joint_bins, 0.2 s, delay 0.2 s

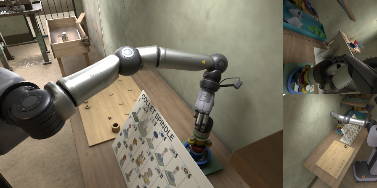R joints 101 11 -71 50 36 -100 118, 422 -484 215, 0 0 -100, -100 -7 0, 49, tips 7 9 104, 20 72 105, 4 70 105, -9 36 47. Torso joints 847. Base. Camera -101 -566 730, 66 42 -62, 53 -85 -1

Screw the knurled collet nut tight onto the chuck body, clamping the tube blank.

128 128 128 129 128 129 128 107 128 128 128 128 128 128 127 128 128 128 128 128 128 128 128 128
